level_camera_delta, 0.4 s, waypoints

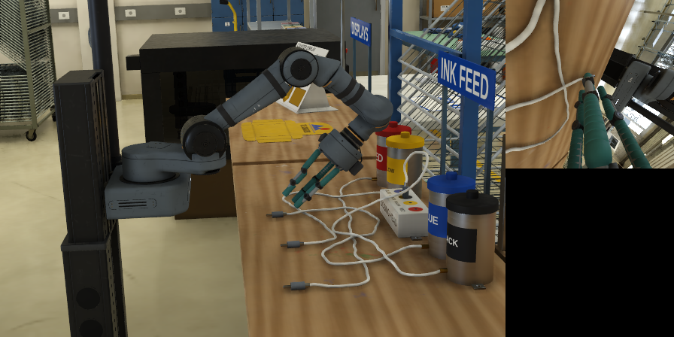R 87 583 1910, -71 70 -6, -28 -35 -89, 34. Base. Camera 636, -1 25 97, 100 3 0

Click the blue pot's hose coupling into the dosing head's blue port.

R476519503499496509500 B500500500
